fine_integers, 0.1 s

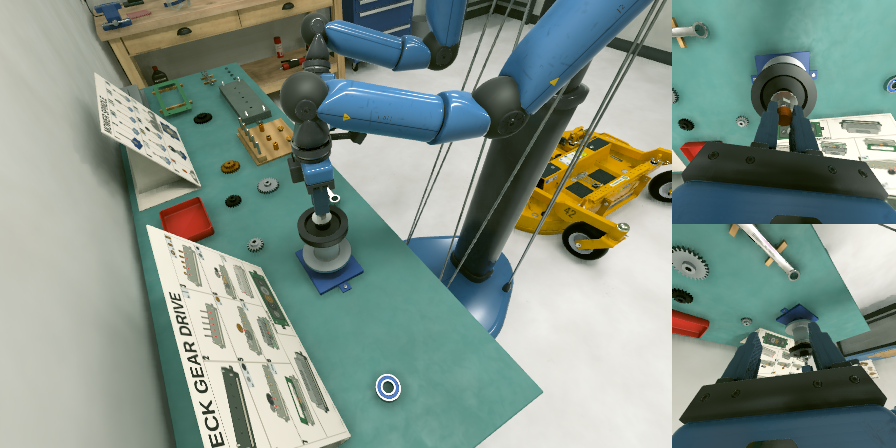R 415 -242 214, 33 47 -82, -82 57 0, 64. L 544 10 212, 0 0 -100, 26 96 0, 20. Base. Camera 722 446 673, -29 -60 -75, -86 50 -7
41534,-24186,21386,-11939,22855,3738,6400,54386,1030,21201,4194,31108,18,1971,0,0,0

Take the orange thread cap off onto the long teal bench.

41546,-24189,21367,-11938,22857,3740,6400,54201,1560,22896,4126,31119,21,0,-2,2,0
